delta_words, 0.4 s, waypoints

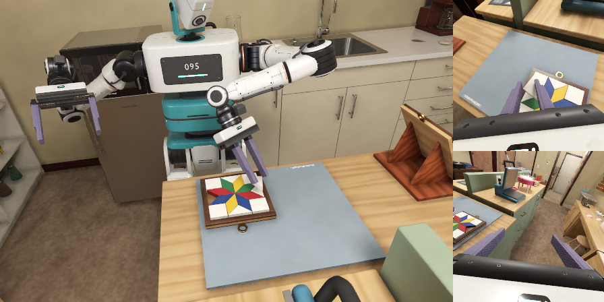R -444 399 691, 35 44 -83, -89 -11 -44, 128. L 62 566 680, 41 78 -46, -75 0 -67, 33. Base. Camera 669, -3 57 82, 100 6 0

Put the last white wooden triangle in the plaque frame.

R right 0 L left 104 down 8 near 10 cw 24 close 5 B500500500
